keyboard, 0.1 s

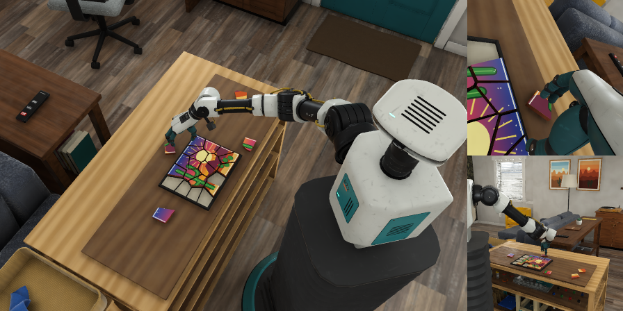R -176 1350 934, -6 100 -2, -95 -6 -31, 63, tips 15 8 124, 24 86 126, 6 86 126, -10 40 65, -22 39 59. Base. Camera 1428, 1 84 54, 100 -2 0

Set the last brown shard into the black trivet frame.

> a14 f5 e4 l1 x1
